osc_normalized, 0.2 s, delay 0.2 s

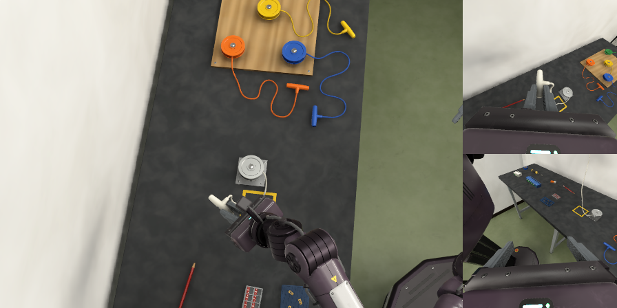R 321 -56 317, -11 77 -63, 99 17 2, 110. L 504 523 395, 75 12 -65, 17 -99 0, 12. Camera 53 776 1854, 35 -21 -91, -61 -79 -5

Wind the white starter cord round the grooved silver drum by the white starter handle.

[0.000, 0.000, 0.000, 0.000, 0.000, 0.000, -1.00, 0.008, 0.038, 0.026, -0.008, 0.002, 0.020, 1.00]
